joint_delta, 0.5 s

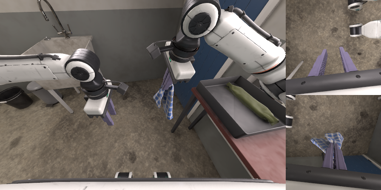R joints 84 29 -63 112 79 -109 -22, 450 -97 989, 26 4 -97, 95 14 26, 4. L joints 96 42 -92 125 94 -88 -8, 350 137 891, 0 0 -100, -100 0 0, 40. Torso joints 308. Base. Head 0 49. Camera 148 0 1275, 66 0 -75, 0 -100 0

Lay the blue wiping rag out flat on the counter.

R657579446536626530544499 L502500494500499504500500 T502 B500500500
